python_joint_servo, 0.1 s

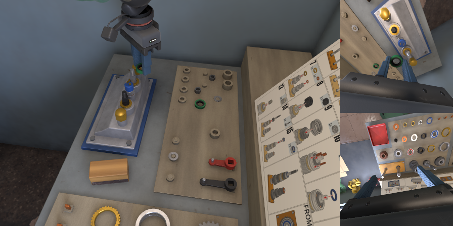R joints 108 43 -88 118 -72 96 -104, 632 -105 401, 0 0 -100, 0 100 0, 110. L joints 11 80 -7 108 81 -96 60, 615 646 162, 1 0 -100, -64 77 0, 32. Torso joints 667. Base. Camera 710 112 601, -2 65 -76, 100 6 2
right.servo_j([1.892, 0.743, -1.537, 2.052, -1.248, 1.679, -1.810])
right.gripper.move(0.110)
left.servo_j([0.194, 1.393, -0.123, 1.893, 1.417, -1.683, 1.040])
left.gripper.move(0.032)
torso.move(0.667)
base.move(0.000, 0.000, 0.000)

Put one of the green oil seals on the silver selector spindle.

right.servo_j([1.893, 0.742, -1.537, 2.050, -1.247, 1.681, -1.811])
left.servo_j([0.038, 1.459, 0.006, 1.899, 1.477, -1.649, 1.068])
left.gripper.move(0.000)
torso.move(0.666)
